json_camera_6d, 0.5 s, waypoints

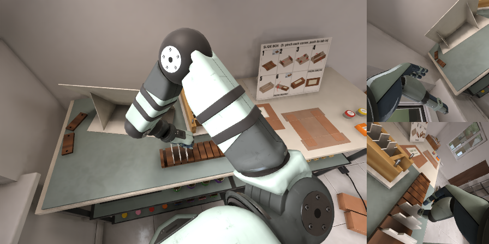R 10 92 629, 8 59 80, 99 -10 -3, 5, tips 13 26 105, 13 52 106, 5 36 62, -9 34 55. L -467 161 280, 0 60 80, 29 76 -58, 81, tips 13 10 103, 18 -89 104, 3 -89 105, -11 -90 102. Base. Head -31 53. Camera 672, 0 -60 -80
{"right": {"position": [0.010, 0.092, 0.629], "rotation": [-0.062, -0.798, 0.599, 0.995, -0.098, -0.028], "gripper": 0.005, "thumb": [0.013, 0.026, 0.105], "index": [0.013, 0.052, 0.106], "middle": [0.005, 0.036, 0.062], "ring": [-0.009, 0.034, 0.055]}, "left": {"position": [-0.467, 0.161, 0.280], "rotation": [0.958, -0.229, 0.174, 0.288, 0.763, -0.578], "gripper": 0.081, "thumb": [0.013, 0.010, 0.103], "index": [0.018, -0.089, 0.104], "middle": [0.003, -0.089, 0.105], "ring": [-0.011, -0.090, 0.102]}, "base": [0.000, 0.000, 0.000], "head": [-0.540, 0.929]}

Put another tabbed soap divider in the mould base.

{"right": {"position": [0.011, 0.099, 0.639], "rotation": [-0.063, -0.803, 0.592, 0.994, -0.102, -0.033], "gripper": 0.005, "thumb": [0.013, 0.026, 0.105], "index": [0.013, 0.052, 0.106], "middle": [0.005, 0.037, 0.062], "ring": [-0.009, 0.034, 0.055]}, "left": {"position": [-0.467, 0.161, 0.281], "rotation": [0.958, -0.229, 0.175, 0.288, 0.763, -0.579], "gripper": 0.081, "thumb": [0.013, 0.010, 0.103], "index": [0.018, -0.089, 0.104], "middle": [0.003, -0.089, 0.105], "ring": [-0.011, -0.090, 0.102]}, "base": [0.000, 0.000, 0.000], "head": [-0.542, 0.928]}
